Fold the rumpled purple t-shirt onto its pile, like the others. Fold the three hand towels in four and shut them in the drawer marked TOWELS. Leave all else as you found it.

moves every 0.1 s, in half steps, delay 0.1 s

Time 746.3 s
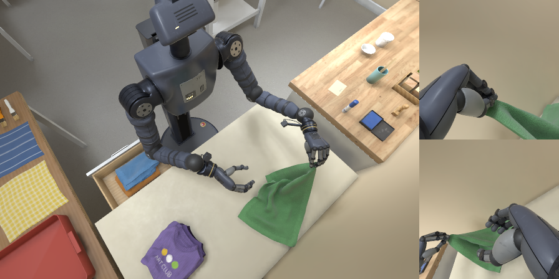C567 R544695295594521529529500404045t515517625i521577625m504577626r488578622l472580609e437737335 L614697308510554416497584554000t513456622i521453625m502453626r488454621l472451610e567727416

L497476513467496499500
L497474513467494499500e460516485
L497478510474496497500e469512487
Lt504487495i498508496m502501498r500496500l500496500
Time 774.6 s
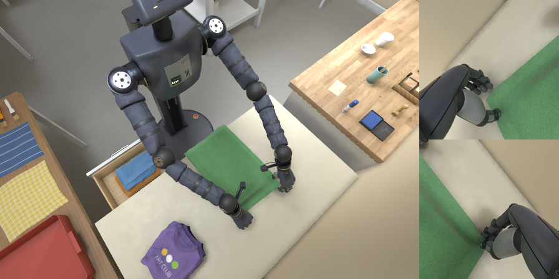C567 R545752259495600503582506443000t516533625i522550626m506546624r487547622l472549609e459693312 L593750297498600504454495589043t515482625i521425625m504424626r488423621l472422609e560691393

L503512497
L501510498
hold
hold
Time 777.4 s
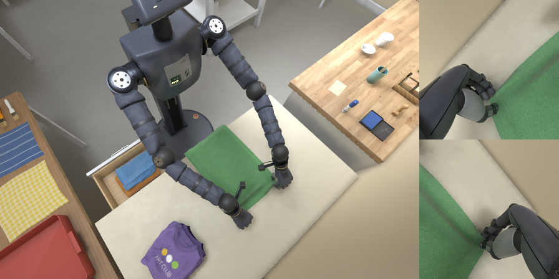C567 R544752259495600503582506443000t516533625i522550626m506546625r487547622l472549609e459693312 L591753299498600503453497588013t514470624i521440625m504444626r488444622l472443609e561694396

L501516506t500495500i500506500m500506500r500505500l500506500
L501516506t500495500i500506500m500506500r500505500l500505500
Lt501500500i500507499r500505500
Lt501501500i500508498
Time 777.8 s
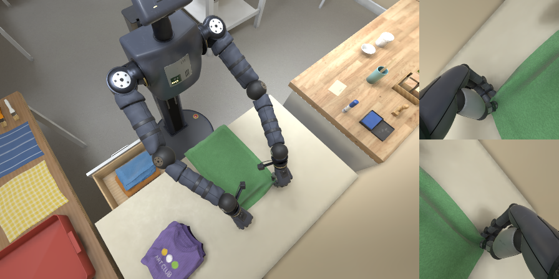C567 R544752259495600503582506443000t516533625i522550626m506546625r487547622l472549609e459693312 L591752300498600503453497588004t514466625i521445626m504450626r488450622l472450610e562695397

Lt501492498i499505498m501504498
Lt503478493i498511495m501507496
Lt505465485i498517492m501510494
Rm499491495 L503514503t505463482i498519491m501511494
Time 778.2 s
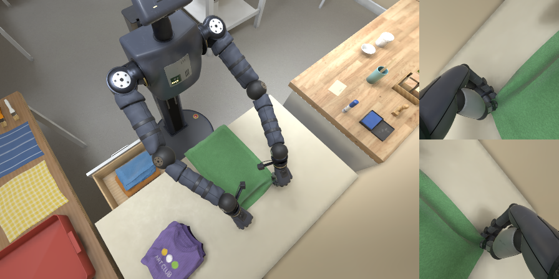C567 R544752259495600503582506443000t516533625i522550626m506546625r487547622l472549609e459693312 L591753300498600503453497588000t514465624i521450625m504452626r488453622l472451610e562695397

Lt505465482m501511493
Lt505472484
Rt504540481 Lt505475486i498518491m501507496
L500512500
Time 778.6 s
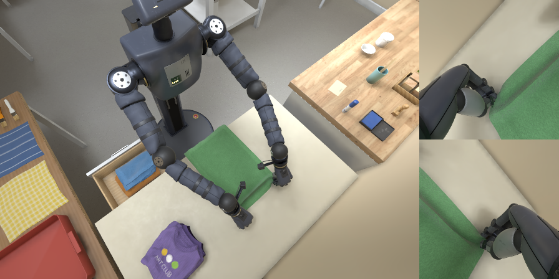C567 R545752259495600503582506443000t516533625i522550626m504545624r487547622l472549609e459693312 L591753300498600502453497588000t515454621i522450625m505456624r488453622l472451610e562695398

hold
Lt505475486
L501504498t505477488i498517492m501504497r500498500l500499500
Lt503493496i499502498m500494500r499489501l498493501
L503504497t501517503i500483502m500476502r497475503l497478501
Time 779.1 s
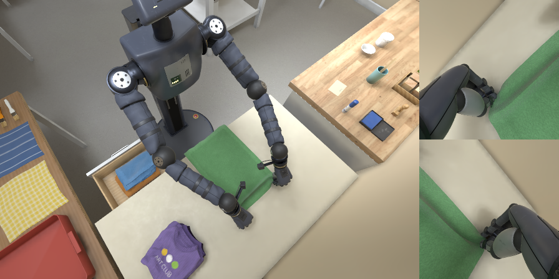C567 R545752259495600503582506443000t516534625i522551626m504545624r487547622l472549609e460693312 L591753300498600503453497588000t514453621i521450625m503457624r488453622l472451610e562695398

L503498497t501530504i501477500m500471502r499478501l500475500
L504492495i500477500m500479502r501482499
L506490492498500499500t500517501i500485498m501487500r502493498
L507492488497500497500t500505500i499495500m501494500r501495499l502495499
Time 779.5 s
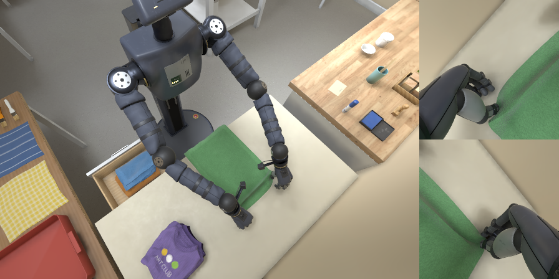C567 R545752259495600503582506443000t516534625i522551626m504545624r487547622l472549609e459693312 L591752300498600503453497588033t515477625i522428626m503430625r486428623l471426610e562694398

L507496485496498499500
L504498485i500502500
L503502490498500499500
L502502491
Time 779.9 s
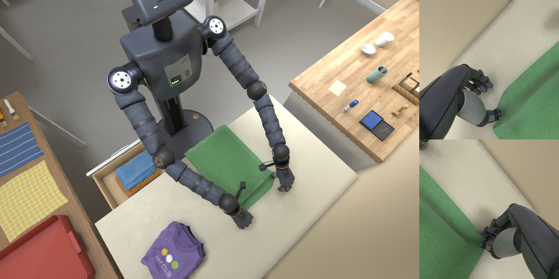C567 R545752259495600503582506443000t516534625i522551626m504545624r487547622l472549609e459693312 L592750298499600500452499588044t515482625i521424626m504424625r487423622l473422609e562693396

hold
hold
hold
hold
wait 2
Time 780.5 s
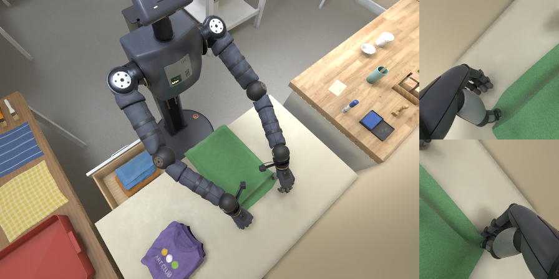C567 R545752259495600503582506443000t516534625i522551626m504545624r487547622l472549609e459693312 L592750297500600500452500588043t515482625i521425625m504424625r487423622l473421609e561693395

hold
L503496497
L504488495
L505482494
L504480493498500499500
L502482494
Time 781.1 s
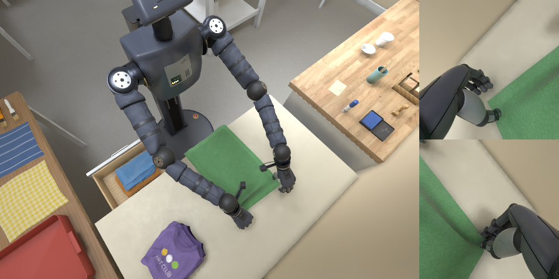C567 R545752259495600503582506443000t516534625i522551626m504545624r487547622l472549609e459693312 L593748296500600500452500588043t515482625i521425625m504424625r487423622l473421609e561692395

L503490497
L503496497
hold
hold
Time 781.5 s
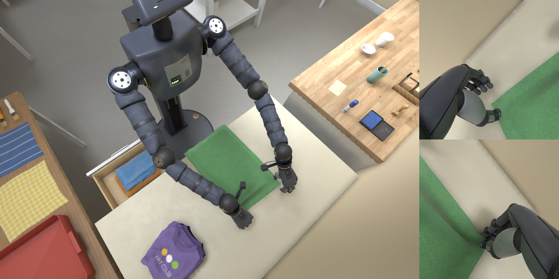C567 R545752259495600503582506443000t516534625i522551626m504545624r487547622l472549609e459693312 L593745296501600499452501588043t515482625i521425625m504424625r487423622l473421609e562691395

hold
Lt500508500i500491500m500492500r500492499l500492500
hold
Lm500493500
Lr500498500
